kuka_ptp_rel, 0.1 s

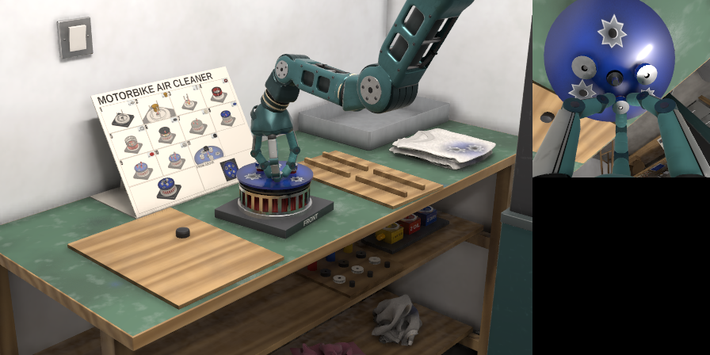R joints 10 23 71 10 -63 160, 544 -67 919, -12 -2 -99, -98 -14 12, 22, tips 0 -19 152, 16 9 152, -18 10 153. Torso joints 841. Base. Camera -537 1197 1541, 62 -70 -36, -75 -66 0

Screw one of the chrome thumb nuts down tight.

PTP_REL {A1 0.82, A2 0.98, A3 -1.52, A4 5.66, A5 -2.88, A6 -11.17}
GRIP(24.7)
SET_thumb({thumb_x 0.0, thumb_y -1.9, thumb_z 0.2})
SET_index({index_x 2.4, index_y 0.8, index_z 0.4})
SET_middle({middle_x -1.7, middle_y 0.4, middle_z 0.1})
